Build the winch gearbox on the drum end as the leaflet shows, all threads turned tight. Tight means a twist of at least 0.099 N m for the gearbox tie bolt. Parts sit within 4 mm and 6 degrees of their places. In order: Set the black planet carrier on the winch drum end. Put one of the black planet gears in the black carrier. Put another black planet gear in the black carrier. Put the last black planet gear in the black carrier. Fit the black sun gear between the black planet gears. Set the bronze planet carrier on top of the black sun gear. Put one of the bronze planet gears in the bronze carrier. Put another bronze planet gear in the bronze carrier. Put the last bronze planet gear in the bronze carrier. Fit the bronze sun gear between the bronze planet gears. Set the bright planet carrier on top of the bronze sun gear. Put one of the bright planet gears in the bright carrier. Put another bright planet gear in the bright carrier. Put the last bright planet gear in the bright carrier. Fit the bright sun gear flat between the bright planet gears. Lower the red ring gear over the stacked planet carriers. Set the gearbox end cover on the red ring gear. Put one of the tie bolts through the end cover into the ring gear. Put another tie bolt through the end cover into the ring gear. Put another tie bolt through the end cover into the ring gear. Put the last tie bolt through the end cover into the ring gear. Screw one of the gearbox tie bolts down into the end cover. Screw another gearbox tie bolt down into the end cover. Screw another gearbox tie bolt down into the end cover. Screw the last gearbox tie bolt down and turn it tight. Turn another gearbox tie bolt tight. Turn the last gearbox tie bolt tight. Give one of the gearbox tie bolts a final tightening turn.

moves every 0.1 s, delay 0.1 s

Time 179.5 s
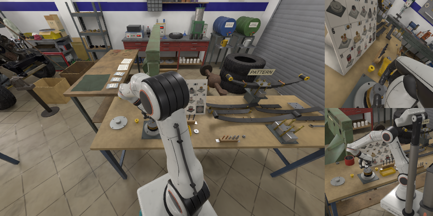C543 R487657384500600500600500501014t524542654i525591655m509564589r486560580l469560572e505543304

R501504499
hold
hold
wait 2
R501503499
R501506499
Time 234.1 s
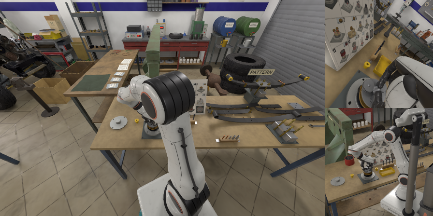C543 R487658377500600501600500502001t524550654i526580656m509564589r486561580l468560573e507540300

Rt500499500i500501500
Rt500498500
Rt501498500i500502500
Rt500497500i499503500
Rt500496500i499504500
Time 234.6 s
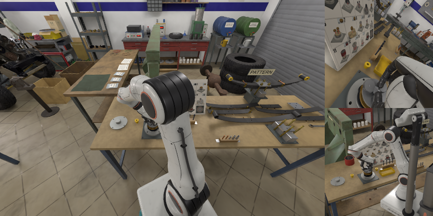C543 R487658377500600501600500502002t524548654i526581656m509564589r486561580l468560573e507540300

Rt500496500i499504501
hold
Ri499503501
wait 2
Rt500501500
Ri500501501
hold
R502500499t500501500i500501502
R502495499t500501500
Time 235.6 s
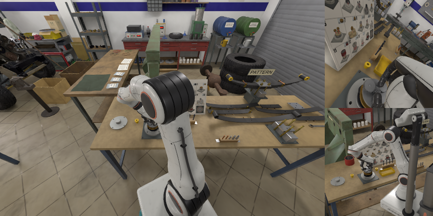C543 R487658377500600500600500502008t524545654i525585656m509564589r486561580l468560573e507540300

R501489499t500499500i499506502m500499503r500499502l500499502
R501485499i499505500m500499508l501497504
R501483498i499502499m500499508r500497509l501497508
R501483497m499500509r500499506l501499505
R500484497m499500508r500499504l501500504
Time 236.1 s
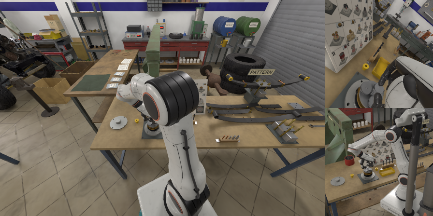C543 R487652377500600500600500502010t524544654i525590657m509562596r486559584l469557577e508539297

R500491498m500500503r500500503l501500502
R501497499m500500503l500500502
Ri500499500m500500503r500500503l500500502
Rr500500503l500500502
R501501500t500502501i500497500r500499503l501499502
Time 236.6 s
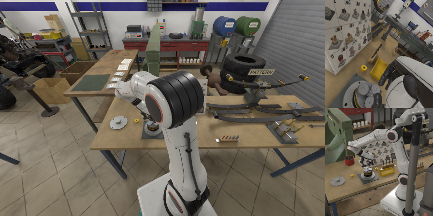C543 R487648376500600500600500502010t524544654i525590657m509562604r486558591l469557582e510538295

R501506502t501501500i501498499
R501511504t501504499i501496498m500500497r500500498l501500498
R500514505t500499500i500499500m500500501r500500501l501500500
R500513505t500501500i500498500m500500501r499500500
R501511502t500503499i500496499m500500497r500501497l500500498
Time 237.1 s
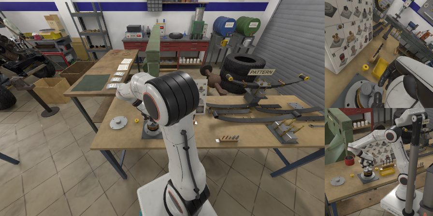C543 R487653378500600500600500502006t525547654i525586656m509562604r486557592l470556583e508540298

R501510500t500499500i500499500m500500501r500500501l500500501
R501507499t500502500i500498500m500500501r500500501l500500501
R501505499t500500501i500501501m500501503r500500502
R501504500m500501501r500500501
R501504500
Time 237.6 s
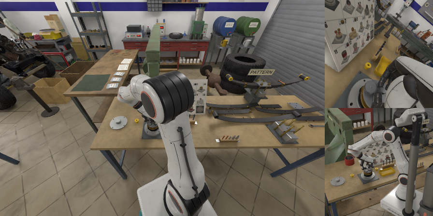C543 R487658379500600500600500502004t525548654i525585656m509561605r486557593l470556584e506541300

hold
Ri499501501
hold
R501503499i499502502
Rt500500501
R501502499
R501501499t500502501i500499502
Rt500505500i500496501
Ri500496500
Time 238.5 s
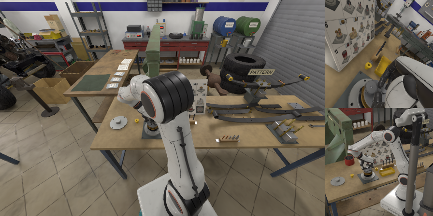C543 R487658379500600501600500502002t524549655i525584657m509562605r486557594l470556584e506541301

Rt500499500i500495500
Rt500500499i500499500
Rt501503499i501497499m500500498r500500498l501500499
Rt501505498i501497498m500499495r500500496l501500496
Rr500500496
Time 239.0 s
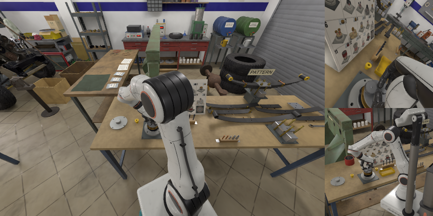C543 R487658379500600500600500502001t524549655i526581656m509562604r486557593l470556584e506541301

Ri500496498m500500495r500500496l501501496
Rm500500495r500500496l501501496
Rr500501496
Rm500500496r500501496l500501497
R501499499m500500496r500501496l500501497
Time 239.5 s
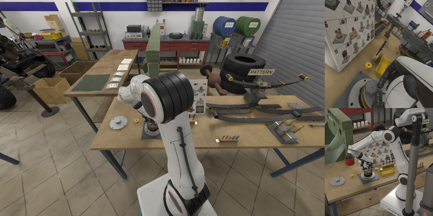C543 R487658379500600500600500502000t524550654i526581656m509561596r486557586l470557577e506541300

R501498499
R501496499t501505498m500501496r499501496l500501497
R501494500i500497499
R501494500t500501500m500502499r499502499l500501500
R500492500t500500501m500501502r500502501l500499502
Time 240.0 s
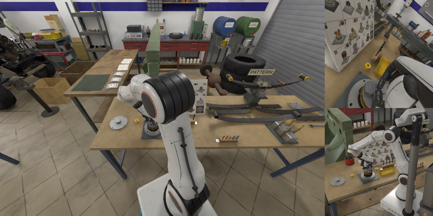C543 R487656379500600500600500502000t525554653i526578655m509562590r486558581l469559573e507540300

R500491499t499499502i500500502m499499515r500498513l501497512
R501491499t499503501i500497501
Rt499504501i500496501
Rt500505500i500496500m500501503
Rt501500500i500499500
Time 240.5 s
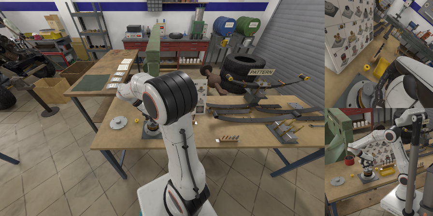C543 R487653379500600500600500502000t524556655i526576657m509561604r486557593l470556585e508540299

Rt501502498i501496498m500501500r500501499l500500498
Rt501504498i501494497m500500495r500500496l501500496
R501498499500501500500t500504498i501496497m500500497r500500497l501500497
R501494499500504500500t500498499i500502499r500500499l501500500
R500492499500508500500t500491501i499510500m500500503r500500502l500500502
R500494500500513500500t500488502i498513500r500500503l500500503
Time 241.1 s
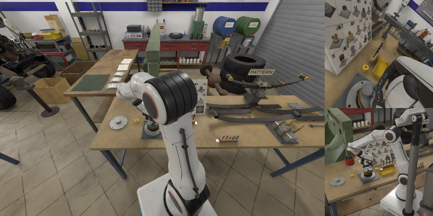C543 R487651379500600501600500497000t525556653i527576656m509562602r486557591l470556582e508540299

R500498500500516500500t499491501i498510501m500500503
R500499500500517500500t500496500
R500499499500517500500
R500499499500517501500
R501499499499517501500
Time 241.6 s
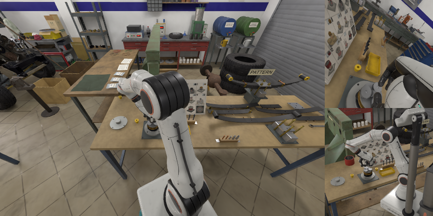C543 R487650378500600501595500467008t525545655i525588657m509562605r486557594l470556585e505543304

R501498500499517500500
R500498500500517500500
R500499499500517500500
R501499499500517501500
R500498499500517501500
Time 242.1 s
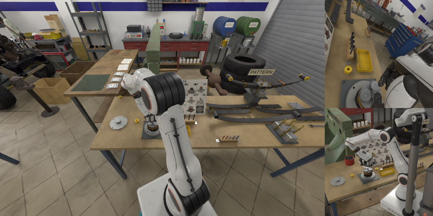C543 R486650378501600501579500438008t525545655i525588657m509562605r486557594l470556585e504546311

R500498499500517500500
R500498499499517500500
R500498499500517501500
R501499499500517501500
R501498499500518501500
